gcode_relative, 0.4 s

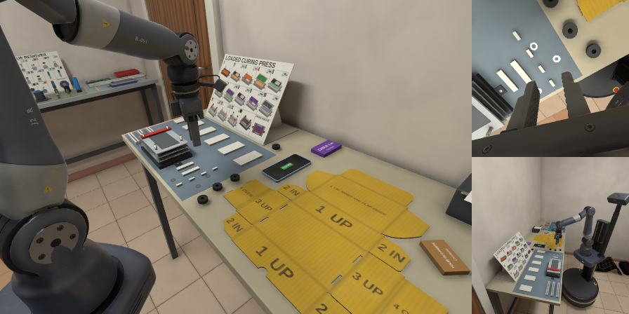R 409 -144 151, 0 0 -100, -85 -52 0, 30. Base. Camera -155 -395 445, 83 21 -51, 20 -98 -7

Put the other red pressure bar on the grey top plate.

G91 G1 X-1.0 Y0.1 Z0.5
M100 (base) -95.0 -32.3 -8.1
